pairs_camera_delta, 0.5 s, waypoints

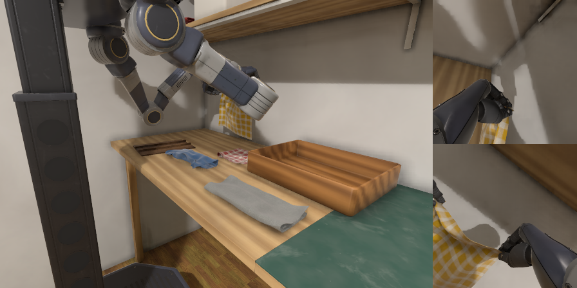R 149 -254 1040, 43 62 66, 52 -76 38, 0, tips 14 39 125, 21 49 125, 4 48 125, -13 47 122, -28 49 109. L 23 -299 1209, 84 26 47, 53 -22 -82, 0, tips 16 -39 126, 22 -51 126, 3 -47 126, -13 -47 122, -28 -49 109. Base. Camera 1070, 1 -96 -27

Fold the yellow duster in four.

R: position x=+18 y=+7 z=+16 thumb thumb_x=+3 thumb_y=+17 thumb_z=-6 index index_x=-1 index_y=-9 index_z=-2 middle middle_x=+0 middle_y=-4 middle_z=-2 ring ring_x=+0 ring_y=+1 ring_z=+0 little little_x=+0 little_y=+1 little_z=+0 | L: position x=+17 y=+5 z=+23 thumb thumb_x=+1 thumb_y=-18 thumb_z=-6 index index_x=-3 index_y=+10 index_z=-4 middle middle_x=+1 middle_y=+4 middle_z=-2 ring ring_x=+0 ring_y=+0 ring_z=+0 little little_x=+0 little_y=-1 little_z=+0 | base forward=+0 left=+0 turn_left=+0.0
